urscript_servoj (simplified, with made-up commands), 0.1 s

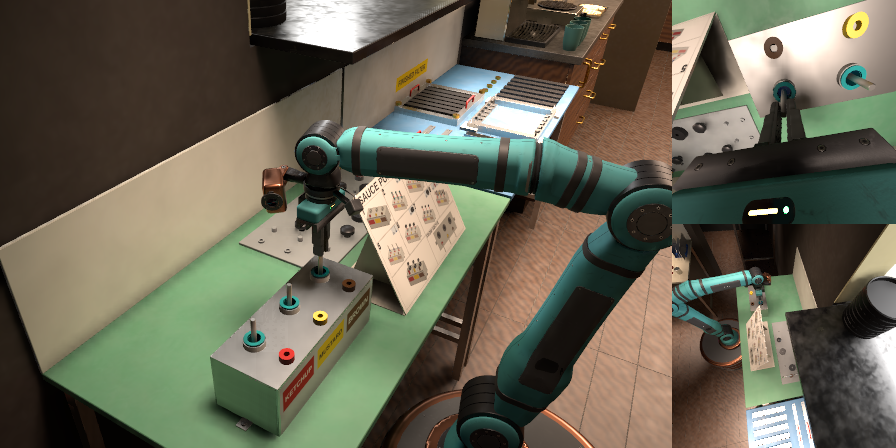R joints -13 -18 112 0 86 12, 456 92 1002, 0 0 -100, -1 100 0, 9. Base. Camera -27 892 1666, 41 -73 -54, -86 -51 3
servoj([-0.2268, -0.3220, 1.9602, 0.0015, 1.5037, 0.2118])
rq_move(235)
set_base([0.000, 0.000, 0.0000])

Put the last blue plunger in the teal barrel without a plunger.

servoj([-0.2272, -0.3219, 2.0001, 0.0012, 1.4639, 0.2121])
rq_move(255)
